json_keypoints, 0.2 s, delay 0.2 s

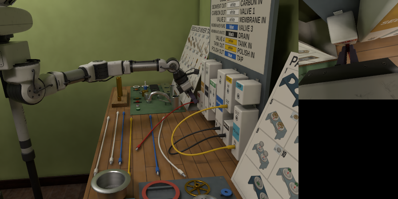R 958 276 83, 51 0 -86, 1 -100 0, 11. Base. Camera 658 -950 505, 5 95 -31, 100 -6 -4
{"arm": {"points": [896.2, 275.1, 186.0, 957.6, 291.1, 83.0, 958.0, 260.3, 83.0]}, "base": [0.0, 0.0, 0.000]}

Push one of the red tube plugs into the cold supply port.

{"arm": {"points": [895.6, 274.8, 186.1, 956.9, 298.2, 83.0, 957.4, 252.5, 83.0]}, "base": [-0.1, 0.0, 0.000]}
